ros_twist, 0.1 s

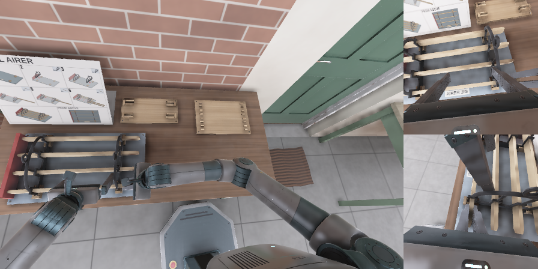R 388 380 903, 4 54 -84, 100 -7 0, 11. L 427 491 961, 50 -4 -87, -7 -100 0, 128. Base. Camera 279 232 1755, 34 -22 -92, -14 -97 18

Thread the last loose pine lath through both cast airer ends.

right_twist: {linear: {x: 0.000, y: 0.000, z: 0.000}, angular: {x: -0.04, y: 0.01, z: 0.02}}
right_gripper: {position: 0.034}
left_twist: {linear: {x: 0.000, y: 0.000, z: 0.000}, angular: {x: 0.00, y: 0.00, z: 0.00}}
left_gripper: {position: 0.128}
cmd_vel: {linear: {x: 0.000, y: 0.000}, angular: {z: 0.00}}
